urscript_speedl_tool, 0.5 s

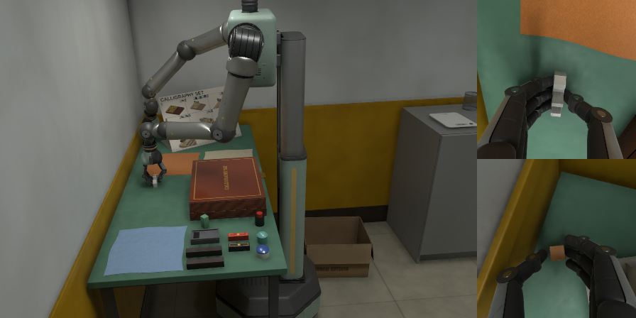R -528 815 2103, -21 87 45, 91 0 43, 27, tips 0 -24 145, 23 22 147, 0 21 147, -23 22 147. L -410 835 1596, 0 100 0, 99 0 16, 13, tips 0 18 144, 23 -12 147, 0 -13 146, -23 -14 147. Base. Camera 858, -2 42 91, 100 4 0

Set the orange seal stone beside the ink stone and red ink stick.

speedl(in_tool([0.001, 0.000, -0.001, 0.00, 0.00, 0.00]), a=5) # right
rq_move(219) # right
set_thumb([0.000, 0.003, 0.000]) # right
set_index([0.000, -0.014, 0.000]) # right
set_middle([0.000, -0.003, 0.000]) # right
set_ring([0.000, -0.014, 0.000]) # right
speedl(in_tool([0.000, 0.000, 0.000, 0.00, 0.00, 0.00]), a=5) # left
rq_move(255) # left
set_thumb([0.000, 0.000, 0.000]) # left
set_index([0.000, 0.000, 0.000]) # left
set_middle([0.000, 0.000, 0.000]) # left
set_ring([0.000, 0.000, 0.000]) # left
set_base([0.000, 0.000, 0.000])
